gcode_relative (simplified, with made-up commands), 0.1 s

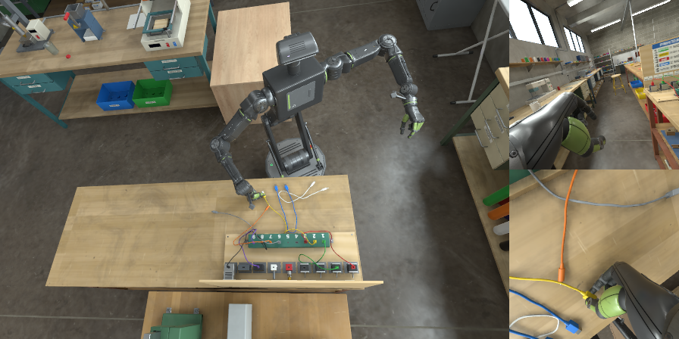R 388 -400 24, -1 75 -66, -13 -65 -74, 0, tips 16 37 124, 16 57 125, 7 45 62, -10 43 56, -22 42 51. L 498 384 229, 42 -46 -78, -88 0 -47, 20, tips 15 -22 124, 15 -71 126, 7 -43 74, -10 -40 66, -21 -39 60. Base. Camera 965 -463 1492, -45 6 -89, 40 91 -15

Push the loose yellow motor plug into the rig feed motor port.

T2 G91 G1 X0.0 Y0.0 Z0.0 A0.0 B0.0 C0.0 S20.5
